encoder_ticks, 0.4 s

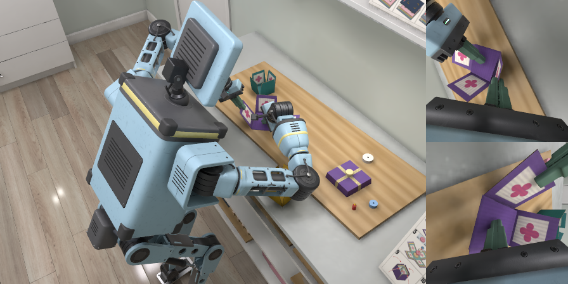R joints 98 26 -68 102 -102 64 -103, 521 31 37, 11 64 -76, 12 75 65, 0. L joints 142 47 -108 132 75 -56 137, 463 110 92, 37 -34 -86, -61 60 -51, 0. Torso joints 320. Base. Camera -309 -1058 1267, 33 63 -70, 84 -54 -8
3162,2343,1271,3207,887,2777,880,0,3669,2585,819,3550,2901,1407,3602,0,320,0,0,2048

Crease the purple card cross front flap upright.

3159,2342,1268,3202,883,2775,879,0,3669,2586,819,3545,2914,1409,3588,24,320,0,0,2048
